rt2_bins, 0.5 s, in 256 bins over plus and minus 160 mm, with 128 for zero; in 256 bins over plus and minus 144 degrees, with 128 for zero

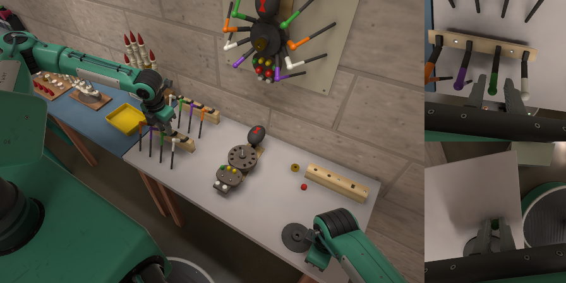R 413 -381 14, 0 0 -100, -100 1 0, 13. L 501 220 125, 4 0 -100, -1 -100 0, 30. Base. Camera 103 -323 801, 50 41 -76, 56 -82 -8

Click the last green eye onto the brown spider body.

0 133 146 156 128 128 128 255 128 128 128 128 128 128 186 128 128 128
